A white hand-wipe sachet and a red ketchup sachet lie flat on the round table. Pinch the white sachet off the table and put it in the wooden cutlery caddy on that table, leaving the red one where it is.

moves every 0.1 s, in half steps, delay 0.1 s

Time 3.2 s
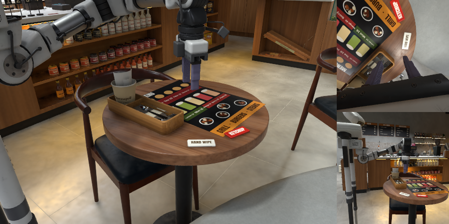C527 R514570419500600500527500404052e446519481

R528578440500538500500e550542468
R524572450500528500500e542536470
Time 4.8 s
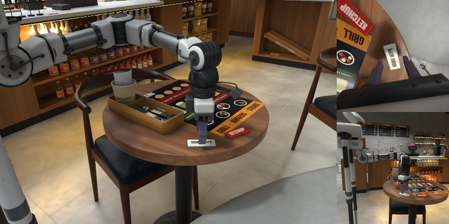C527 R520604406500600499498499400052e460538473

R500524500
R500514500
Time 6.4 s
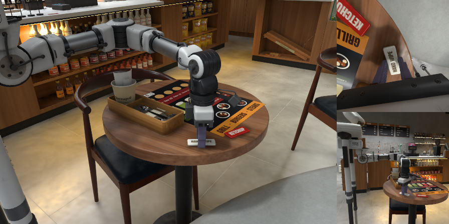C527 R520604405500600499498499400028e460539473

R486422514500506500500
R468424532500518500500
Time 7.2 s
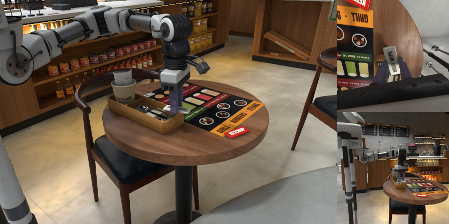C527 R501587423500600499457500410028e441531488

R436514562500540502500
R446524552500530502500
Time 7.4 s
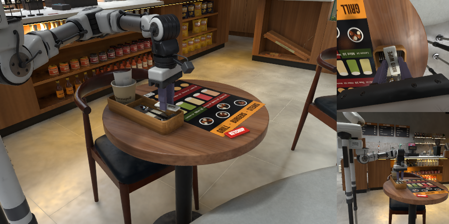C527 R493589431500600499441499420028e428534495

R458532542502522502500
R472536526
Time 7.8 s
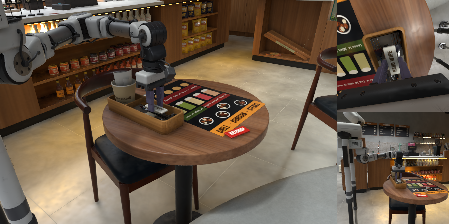C527 R487595437499600500433500426028e420539498

R498522502e498502500
R498510500e500502500
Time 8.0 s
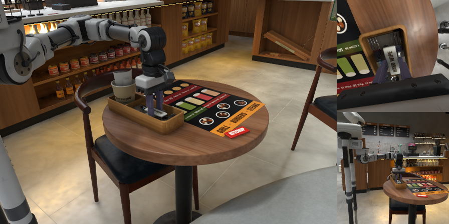C527 R486598437499600500433499426028e419539498

hold
hold
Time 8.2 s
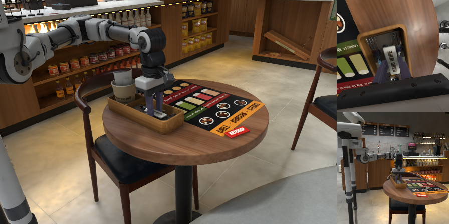C527 R486598437500600500433499426028e419540498

R500502500500500500515
hold
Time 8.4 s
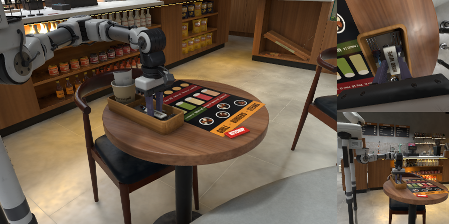C527 R486598437500600500433499426029e419540498

hold
hold
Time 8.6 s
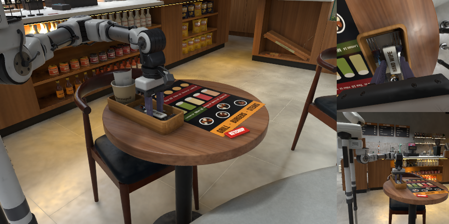C527 R486598437500600500433499426042e419540498

R502496500
R500482500
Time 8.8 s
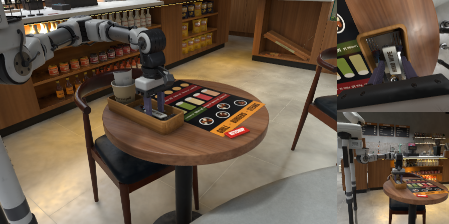C527 R486598437500600500433499426043e419540498

R498462500
R492436498
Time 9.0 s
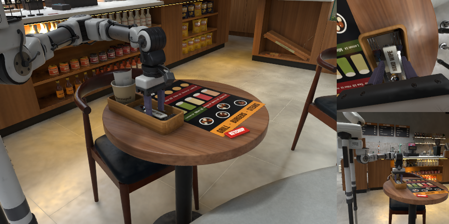C527 R486596437500600500433499426043e419539498

R486416496500500500520e490454498
R478410492
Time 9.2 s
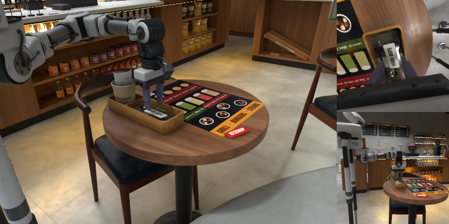C527 R485587437500600500433500426043e418534498

R470416492
R472436492
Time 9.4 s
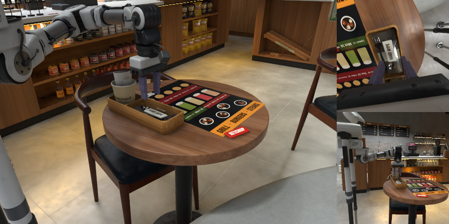C527 R482578436500600500433500426044e417530498

R478456494
R488480496
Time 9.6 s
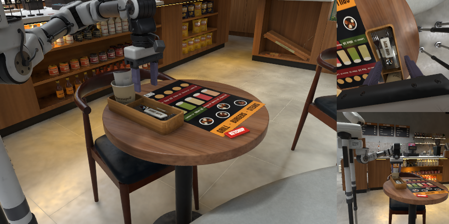C527 R480573435500600500433500426063e415528498

hold
R500500500
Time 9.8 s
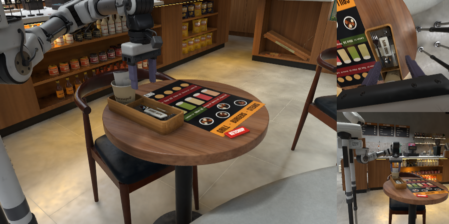C527 R479572435500600500433500426063e415527498

hold
hold
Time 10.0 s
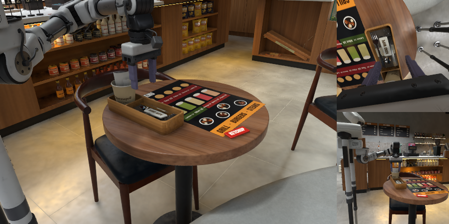C527 R479572435500600500433499426063e415527498

hold
hold
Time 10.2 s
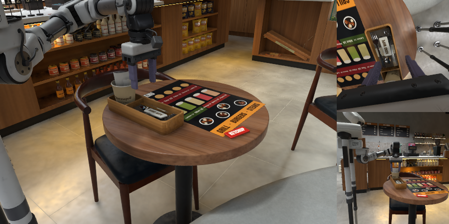C527 R479572435500600500433499426063e415527498

hold
hold
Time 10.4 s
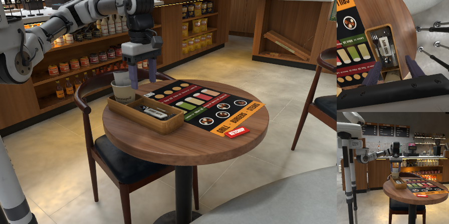C527 R479572435500600500433499426063e415527498

hold
hold
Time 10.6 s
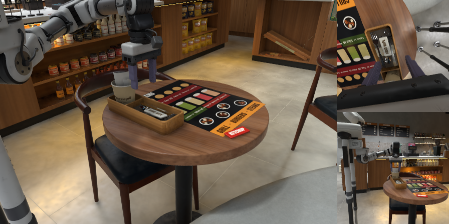C527 R479572435500600500433499426063e415527498

hold
hold
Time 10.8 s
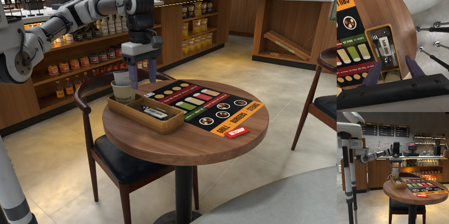C527 R479572435500600500433499426063e415527498

hold
hold
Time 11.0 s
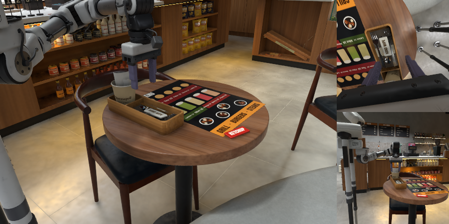C527 R479572435500600500433499426063e415527498

hold
hold
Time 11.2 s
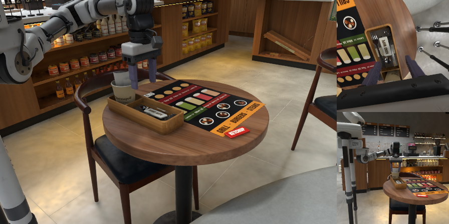C527 R479572435500600500433499426063e415527498

hold
hold
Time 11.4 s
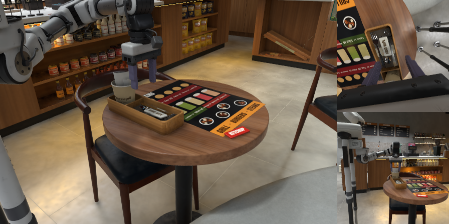C527 R479572435500600500433499426063e415527498

done
